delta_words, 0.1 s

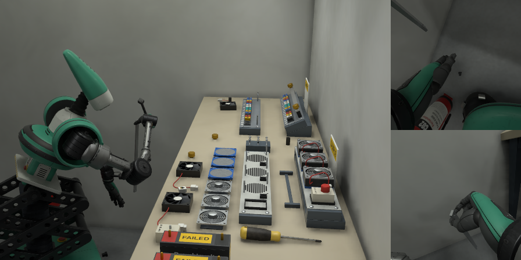R -303 738 2394, -71 45 54, 60 -1 80, 4, tips 16 33 124, 16 60 125, 7 45 63, -10 43 56, -22 42 51. L -466 1165 2291, -34 84 -43, -49 -55 -68, 30, tips 55 -104 74, 27 -143 97, 4 -154 102, -17 -142 101, -40 -123 85. Base. Camera 1509, 0 31 95, 100 1 0

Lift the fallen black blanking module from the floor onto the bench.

R down 2 tipaway 0 close 4t503520493i503481492m500500500r500499500l500500500 L left 1 down 2 near 1 tipaway 0 open 1t500500500i500500500m500501500r500497495l500500500 B500500500
